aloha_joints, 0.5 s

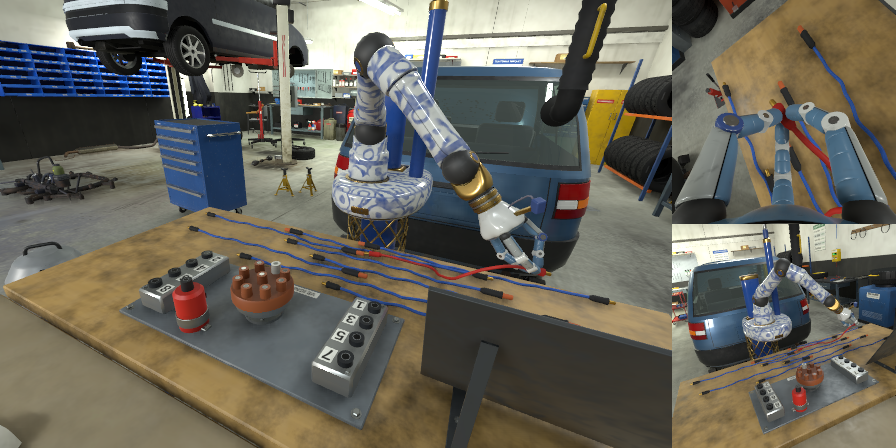R joints -13 51 40 103 47 2 50, 431 489 120, 11 69 -72, 46 -67 -58, 9, tips 0 -11 144, 13 4 145, -13 4 145. Torso joints 585. Base. Camera 1089 337 432, -84 -37 -39, -42 91 3
[-0.219, 0.891, 0.705, 1.800, 0.822, 0.042, 0.872, 0.07, 0.000, -0.011, 0.144, 0.013, 0.004, 0.145, -0.013, 0.004, 0.145, 0.585, 0.000, 0.000, 0.000]

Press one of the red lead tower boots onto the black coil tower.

[-0.065, 0.689, 0.629, 1.887, 0.660, 0.193, 0.702, 0.00, 0.000, -0.006, 0.141, -0.004, 0.000, 0.136, 0.004, 0.000, 0.136, 0.585, 0.000, 0.000, 0.000]
